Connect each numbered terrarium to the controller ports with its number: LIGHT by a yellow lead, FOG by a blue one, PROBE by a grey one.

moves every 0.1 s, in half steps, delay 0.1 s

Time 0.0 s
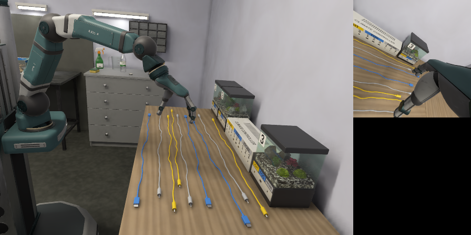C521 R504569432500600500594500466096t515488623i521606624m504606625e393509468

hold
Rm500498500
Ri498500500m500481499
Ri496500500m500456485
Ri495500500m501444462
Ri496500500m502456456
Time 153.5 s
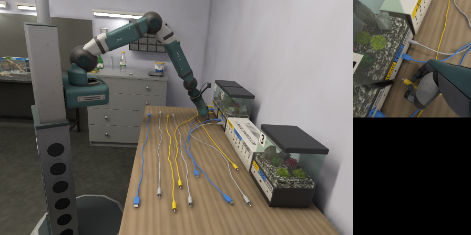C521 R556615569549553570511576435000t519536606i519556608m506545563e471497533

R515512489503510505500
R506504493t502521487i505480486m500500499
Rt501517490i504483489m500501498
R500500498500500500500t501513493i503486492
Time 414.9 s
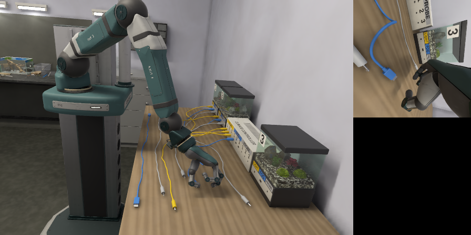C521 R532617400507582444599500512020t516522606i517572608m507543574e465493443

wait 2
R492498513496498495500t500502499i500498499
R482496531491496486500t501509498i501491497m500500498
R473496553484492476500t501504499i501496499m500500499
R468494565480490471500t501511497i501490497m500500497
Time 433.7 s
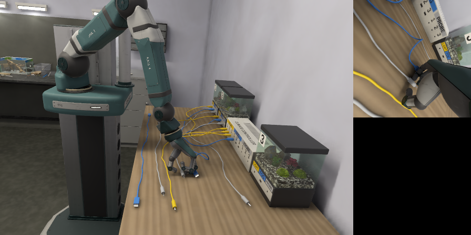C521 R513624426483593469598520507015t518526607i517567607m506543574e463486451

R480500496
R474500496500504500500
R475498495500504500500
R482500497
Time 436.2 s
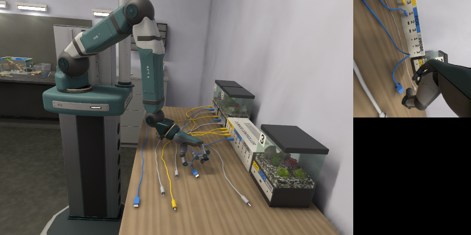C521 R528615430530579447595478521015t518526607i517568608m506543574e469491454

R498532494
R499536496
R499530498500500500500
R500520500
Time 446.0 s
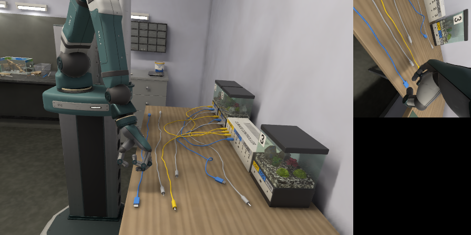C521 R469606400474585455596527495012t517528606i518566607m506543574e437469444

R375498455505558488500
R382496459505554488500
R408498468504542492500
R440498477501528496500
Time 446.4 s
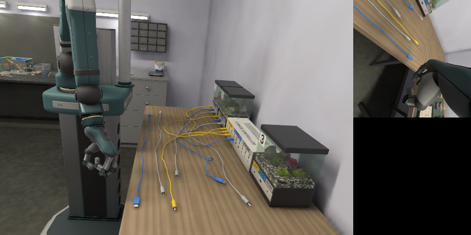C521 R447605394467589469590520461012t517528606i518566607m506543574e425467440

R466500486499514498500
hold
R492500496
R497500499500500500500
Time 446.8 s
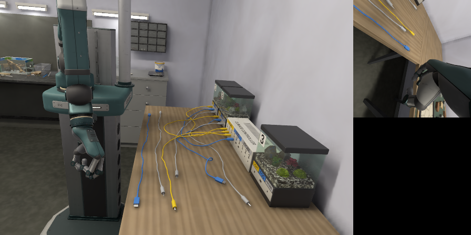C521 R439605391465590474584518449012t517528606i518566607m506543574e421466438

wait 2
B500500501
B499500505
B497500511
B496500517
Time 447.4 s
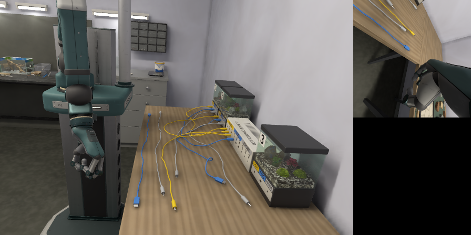C521 R440605391465590474584518450012t517528606i518566607m506543574e421466438

B494500522
B493500527
B492500532
B491500538
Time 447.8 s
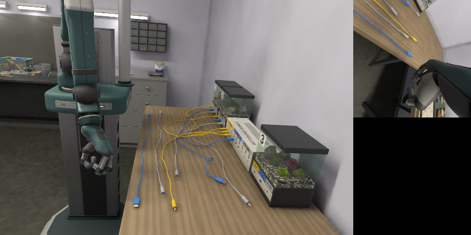C521 R446605396467590472587518455012t517528606i518566607m506543574e425466442

B489500543
B488499548
R500498502 B486499552
B485499556
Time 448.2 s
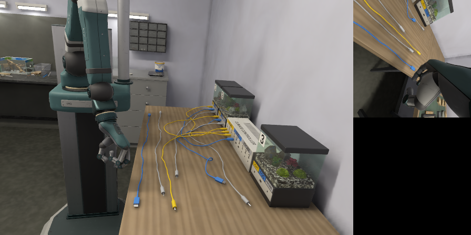C521 R457605406471590468592518466012t517528606i518566607m506543574e431466449

B485499559
R500500500 B484499564
B483499568
B481499572
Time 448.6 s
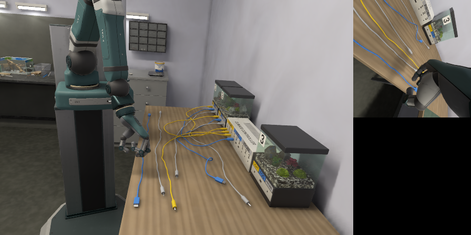C521 R471605424477590464597518483012t517528606i518566607m506543574e437466462

B481499575
B480499577
B480498579
B479498582
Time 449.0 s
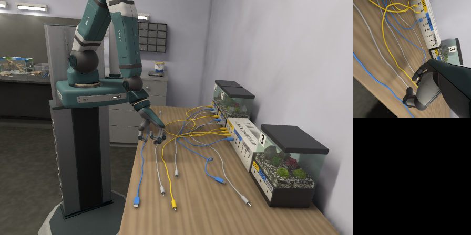C521 R482605445484590460598518502012t517528606i518566607m506543574e442466478

R501500503 B479498584
B478498584
R500500500 B478498585
B478498586
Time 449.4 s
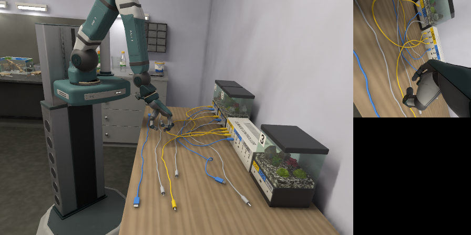C521 R491605480496590457594518529012t517528606i518566607m506543574e444466498

B478498587
B477498587
B477498586
B478498586
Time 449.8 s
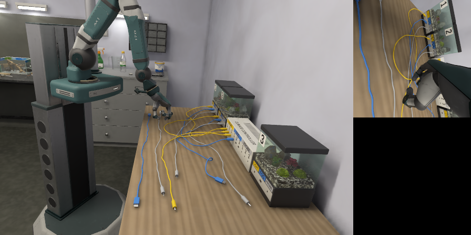C521 R490605512507590458583518552012t517528606i518566607m506543574e440466518

B479498586
B479498584
B479498581
B479498579
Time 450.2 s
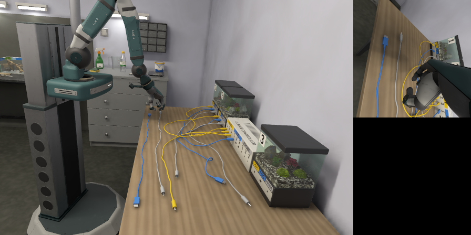C521 R481605544518590461567518572012t517528606i518566607m506543574e431466536

B480498577
B481498575
B482498571
B482498568
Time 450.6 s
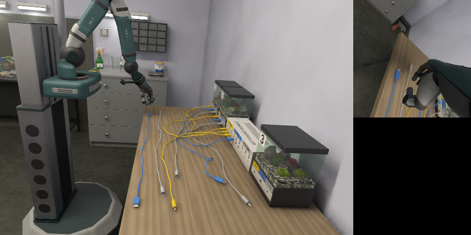C521 R466605569526590466549518586012t517528606i518566607m506543574e419466550

B483498565
B485498561
B486498556
B487498552
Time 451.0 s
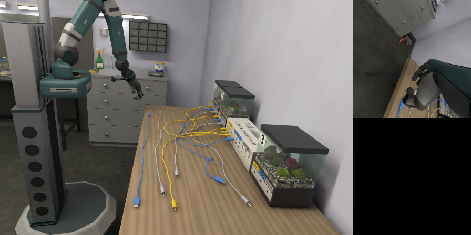C521 R449605587533590472531518593012t517528606i518566607m506543574e407466559

B488499548
R500500498 B489499544
B490499539
B491499534
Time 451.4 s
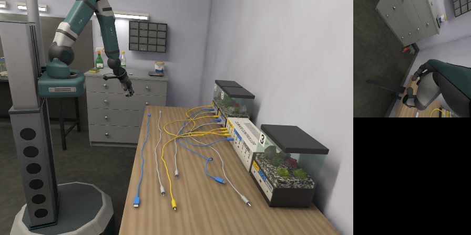C521 R434605598536590477517518597012t517528606i518566607m506543574e397466564

B493499529
B495499524
B496499519
B497499514
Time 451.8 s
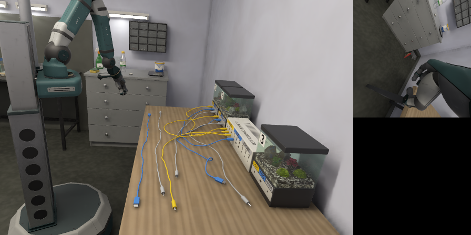C521 R425605604538590480508518598012t517528606i518566607m506543574e390466567

B498499508
R502500500 B502499506
B510499512
R502500500 B522499527
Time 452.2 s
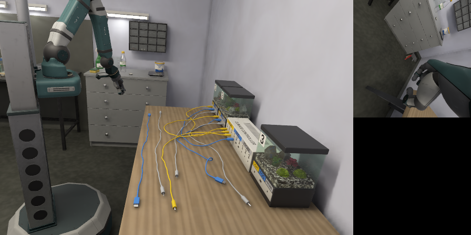C521 R422605605539590481506518598012t517528606i518566607m506543574e389466567

B534501545
B544502562
R500500502 B553503571
R499500502 B560504578
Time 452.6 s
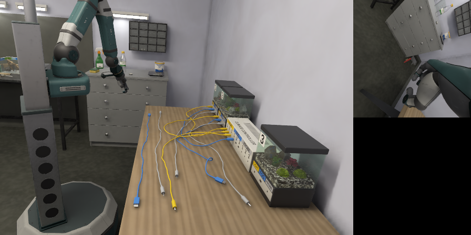C521 R426605618540590485497518598012t517528606i518566607m506543574e396466578

B565506584
R499502502 B566506585
B566507582
B563506577
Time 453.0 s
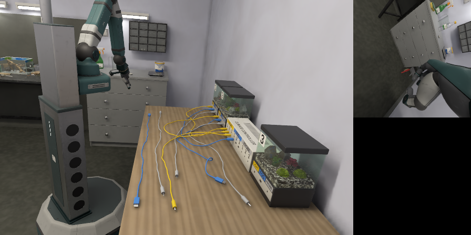C521 R425605648542590494475518595012t517528606i518566607m506543574e405466602

B559506569
B551505559
B542504548
R500498497 B531503533
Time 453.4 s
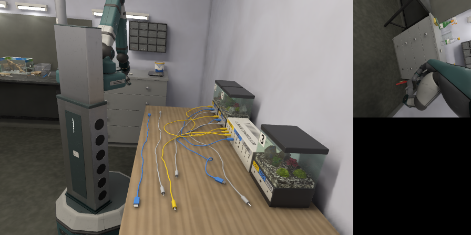C521 R419605676543590503456518588012t517528606i518566607m506543574e408466626

B520503519
R501498499
B501502494
B499502485
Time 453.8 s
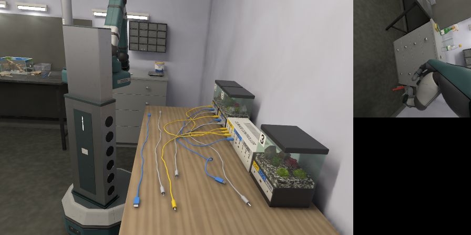C521 R416605686543590506450518584012t517528606i518566607m506543574e409466635

B500502478
R501502501 B500502468
B500502459
R501500498 B500502451
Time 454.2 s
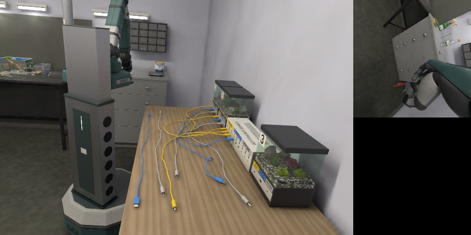C521 R423605684543590503455518588012t517528606i518566607m506543574e413466634

B500502445
R503500500 B500502437
B500502431
B500502426
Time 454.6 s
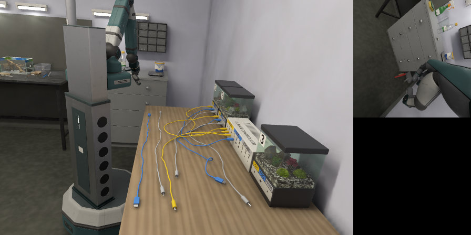C521 R440605678543590496470518594012t517528606i518566607m506543574e422466631

B501502423
R501500498500500500500 B501502420
B501502418
B501503417
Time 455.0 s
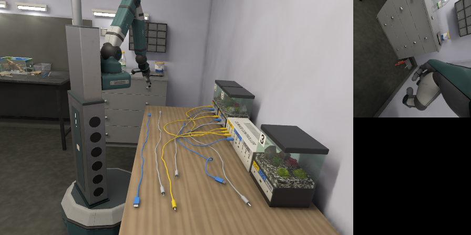C521 R462605666541590486492518598012t517528606i518566607m506543574e433466624

B501503418
B501503419
B502503422
B502503426
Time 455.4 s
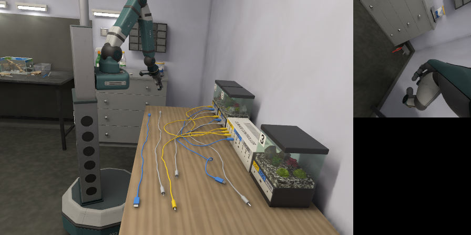C521 R481605648536590477517518597012t517528606i518566607m506543574e444466614

B502503429
B502503435
R500498500 B502503441
B502503448
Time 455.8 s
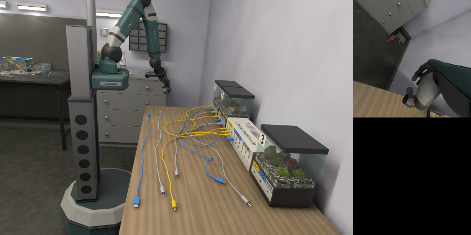C521 R494605629531590470537518591012t517528606i518566607m506543574e450466604

R500500500 B502503456
B502504464
R500500500 B502504473
B501504482
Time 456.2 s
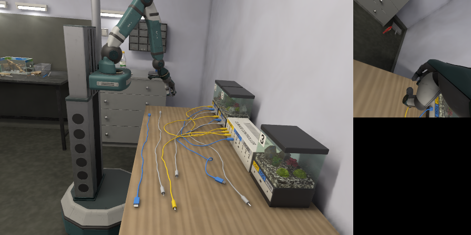C521 R500605615526590466549518585012t517528606i518566607m506543574e453466596

R499500502
hold
hold
hold
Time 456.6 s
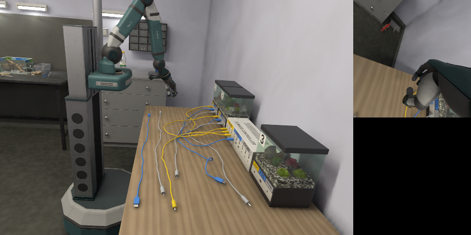C521 R502605612525590465551518584012t517528606i518566607m506543574e454466595

hold
hold
B500500500 E497500
E483499
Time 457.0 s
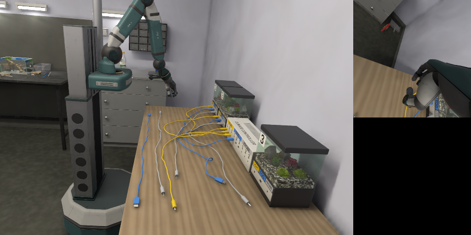C521 R502605612525590465551518584012t517528606i518566607m506543574e454466595

E460496
E431493
E403490
E378488
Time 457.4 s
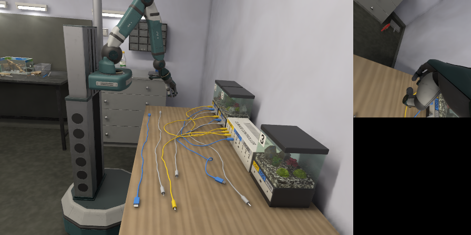C521 R502605612525590465551518584012t517528606i518566607m506543574e454466595

E356485
E340484
E330483
E326483
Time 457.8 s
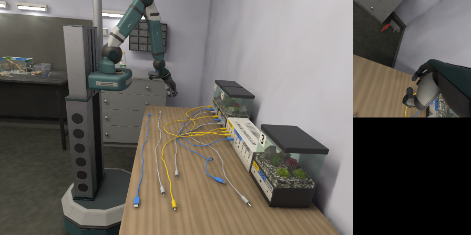C521 R502605612525590465551518584012t517528606i518566607m506543574e454466595

E329483
E337483
E352485
E373487
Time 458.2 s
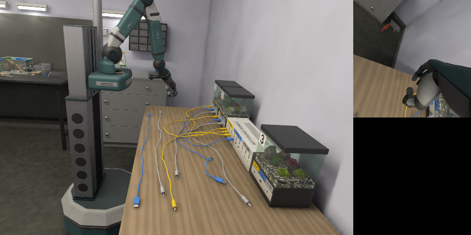C521 R502605612525590465551518584012t517528606i518566607m506543574e454466595

E398490
E427492
E457495
hold
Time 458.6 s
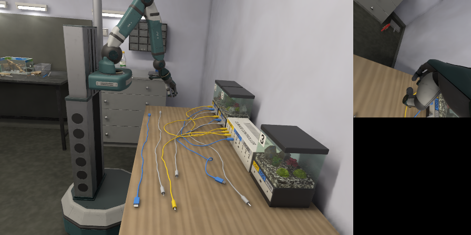C521 R502605612525590465551518584012t517528606i518566607m506543574e454466595

hold
hold
hold
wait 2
R506500486503508500500t500495500i499505500
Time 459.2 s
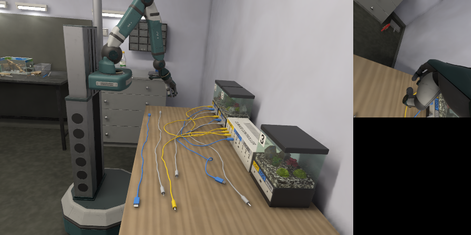C521 R502605612525590465551518584012t517528606i518566607m506543574e454466595

R516500467506520500500
R524500437511536500500
R532500414513548499500
R533502397517556498500
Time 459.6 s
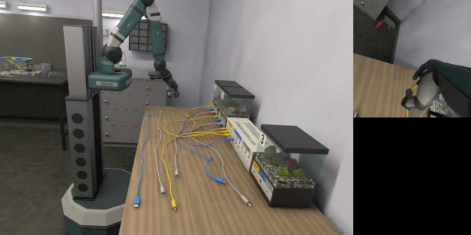C521 R504605606520592466563515576018t517524606i517571608m506543574e456467591

R530502385517560498500
R524502381517560495500
R518502378517560495500
R517502376517562492500
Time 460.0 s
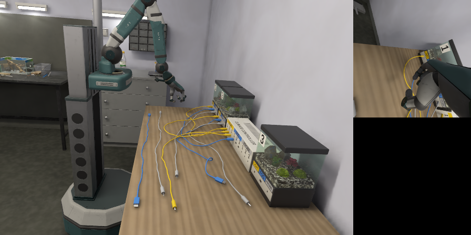C521 R510606584508596472589506545019t517523606i517571608m506543574e460468581

R518500372519562491500
R520500371517562489500
R523500368517560489500
R524500367518558487500
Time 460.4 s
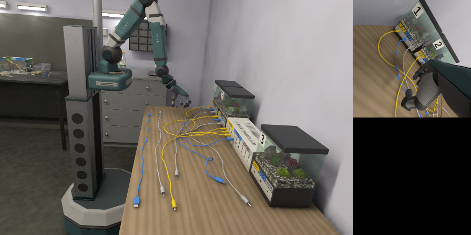C521 R514606560503599484600497501019t517523606i517571608m506543574e462469568

R524500364518558487500
R523500362516556485500
R523500362516554482500
R523500362516552482500
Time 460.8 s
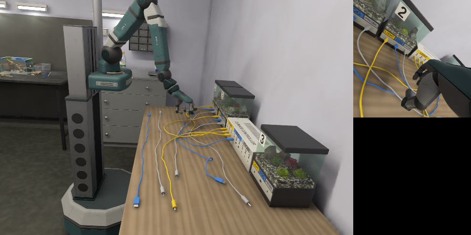C521 R520606533508600496591491460019t517523606i517571608m506543574e463473555

R522500364516550482500
R520500365515548481500
R521500366514546479500
R521502366512544478500
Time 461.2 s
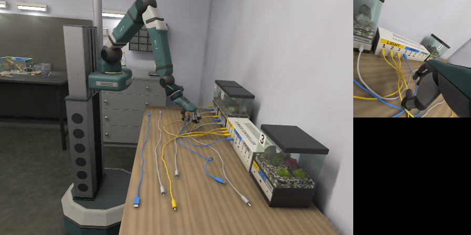C521 R526606506521598503569488428019t517523606i517571608m506543574e463479542

R521502366512542478500
R521506369514540477500
R520510371514538477500
R520518371511536476500
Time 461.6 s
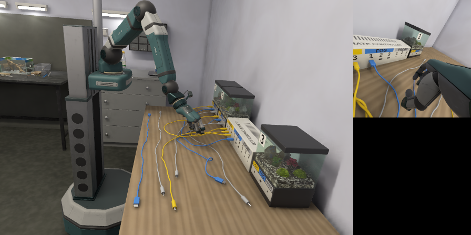C521 R532607479538592505542488410019t517523606i517571608m506543574e464488531

R520526371511534476500
R521530372512534475500
R521530375512532475500
R519530379510530475500
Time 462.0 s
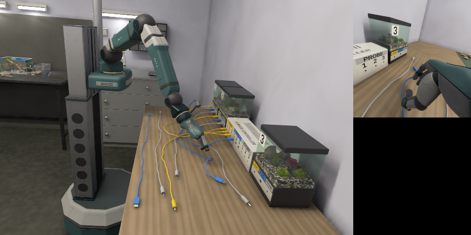C521 R538611452554584502516493401019t517523606i517571608m506543574e465503520

R518528389508526476500
R511520417505520482500
R505512446503512489500
R501506472502506493500
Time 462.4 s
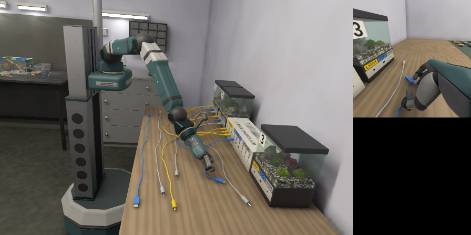C521 R543617430566575497496499400019t517523606i517571608m506543574e466521512

R499502487
R499500496
hold
hold
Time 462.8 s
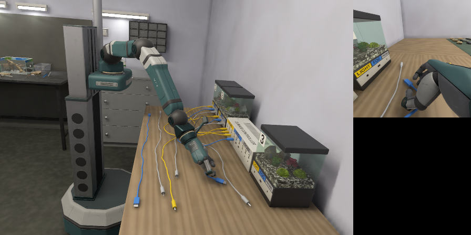C521 R544617426568573495493500400019t517523606i517571608m506543574e466524511

R508506485500500500500t500502500i500498500
R517510471t500506498i501494498m500500498
R517516471t500503499i501497499m500501500
R514518477t500507498i501494498m500500498
